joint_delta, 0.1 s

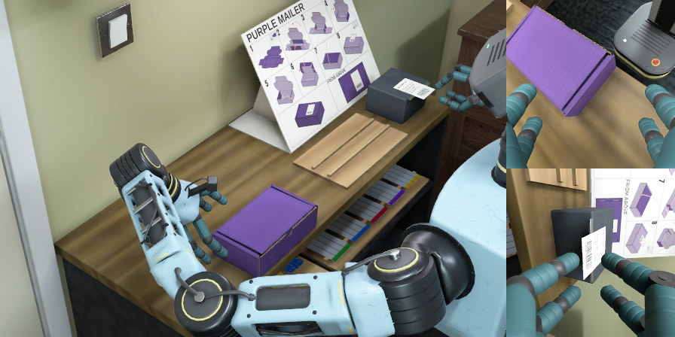R joints 110 112 -123 95 136 -21 -61, 479 -579 905, 90 8 -43, 43 3 90, 19, tips 19 -18 131, 19 18 131, -19 18 131, -19 -18 131. L joints 66 39 -53 72 103 -100 -17, 514 169 918, -25 -55 -80, -69 68 -25, 100, tips 19 58 131, 19 -58 131, -19 -58 131, -19 58 131. Torso joints 632. Base. Camera -275 907 1879, 54 -58 -61, -73 -69 1

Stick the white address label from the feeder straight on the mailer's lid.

R675487317445595522369494t500503499i500495499m500495499r500505499 L500500500499500500500499t500500500i500499499m500500500r500500500
